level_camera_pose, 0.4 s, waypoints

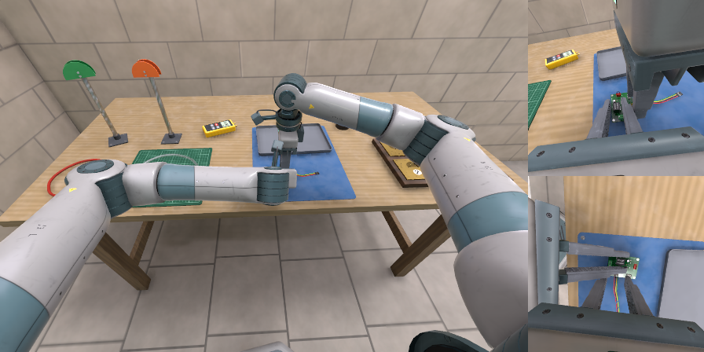R 64 484 516, 0 100 0, 2 0 100, 40. L 22 495 522, 2 60 80, 100 0 -2, 24. Camera 521, 0 70 71, 100 0 0
R516621379500600500502500600040 L506624380502560580600500498024

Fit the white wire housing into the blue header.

R524604379478598500502500600080 L506620378502560580600500498029
